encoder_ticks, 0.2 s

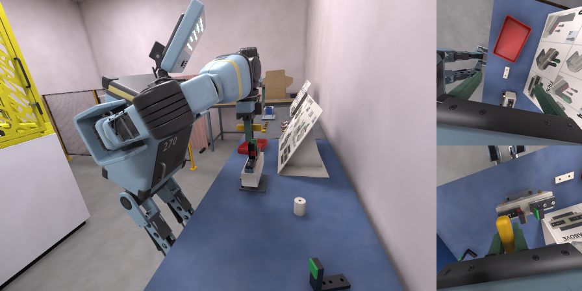R joints 130 24 -85 99 -74 99 -103, 455 -69 216, 0 0 -100, 0 100 0, 17. L joints 144 56 -88 118 118 -105 -20, 383 253 272, 0 -1 -100, 100 6 0, 110. Torso joints 427. Base. Camera 614 -677 430, -39 85 -35, 92 38 -10
3527,2318,1084,3178,1209,3170,882,17,3689,2686,1046,3391,3392,859,1817,110,427,0,0,2048

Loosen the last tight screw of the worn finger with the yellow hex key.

3498,2314,1119,3181,1188,3199,558,0,3689,2686,1046,3392,3392,859,1817,110,427,0,0,2048
